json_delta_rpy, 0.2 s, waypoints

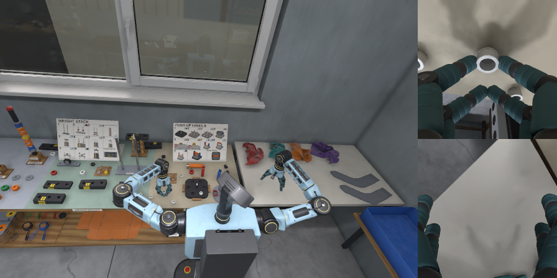R 378 -381 207, -1 0 -100, 65 76 -1, 112, tips 19 -66 131, 19 66 131, -19 66 131, -19 -66 131. L 416 293 34, -23 -7 -97, 26 -97 0, 18, tips 19 17 131, 19 -17 131, -19 -7 128, -19 7 127. Base. Camera -457 186 1236, 76 -12 -64, -7 -99 10

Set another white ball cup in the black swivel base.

{"right": {"thumb": {"thumb_x": 0.0, "thumb_y": 0.1, "thumb_z": 0.0}, "index": {"index_x": 0.0, "index_y": -0.1, "index_z": 0.0}, "middle": {"middle_x": 0.0, "middle_y": -0.1, "middle_z": 0.0}, "ring": {"ring_x": 0.0, "ring_y": 0.1, "ring_z": 0.1}}, "left": {"position": {"x": 0.2, "y": 0.0, "z": 4.8}, "rotation": {"roll": 0.0, "pitch": 0.1, "yaw": 0.0}, "grip": 0.03, "thumb": {"thumb_x": 0.0, "thumb_y": -8.3, "thumb_z": -2.7}, "index": {"index_x": 0.0, "index_y": 14.0, "index_z": -5.0}, "middle": {"middle_x": 0.0, "middle_y": 2.8, "middle_z": -0.8}, "ring": {"ring_x": 0.0, "ring_y": -2.8, "ring_z": -0.8}}, "base": {"forward": 0.0, "left": 0.3, "turn_left": 0.0}}
